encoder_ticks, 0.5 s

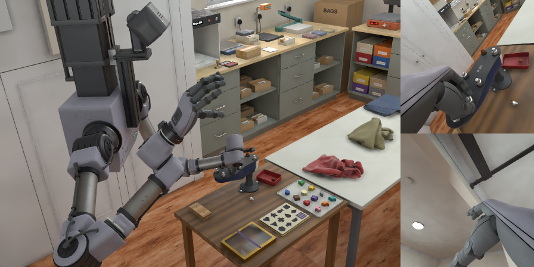R joints 14 71 139 -41 -36 125, 429 -272 830, 91 40 9, 0 -23 97, 96, tips 15 -12 123, 26 105 124, 5 106 125, -16 106 122, -40 102 103. L joints 12 0 91 -37 -111 96, 420 378 192, -1 0 -100, 31 -95 0, 13, tips 15 -32 124, 22 -60 126, 5 -59 126, -11 -40 66, -27 -37 59. Torso joints 579. Base. Camera 514 -1243 1232, -13 88 -46, 99 11 -7
2210,2856,3625,1587,1644,3466,96,15,-12,123,26,105,124,5,106,125,-16,106,122,-40,102,103,2180,2052,3085,1622,783,3144,13,15,-32,124,22,-60,126,5,-59,126,-11,-40,66,-27,-37,59,579,0,0,2048

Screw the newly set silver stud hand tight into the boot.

2210,2855,3626,1588,1644,3464,96,15,-12,123,26,105,124,5,106,125,-16,106,122,-40,102,103,2141,2050,3134,1615,854,3032,0,16,-47,119,21,-52,123,5,-50,122,-11,-40,61,-27,-37,55,579,0,0,2048
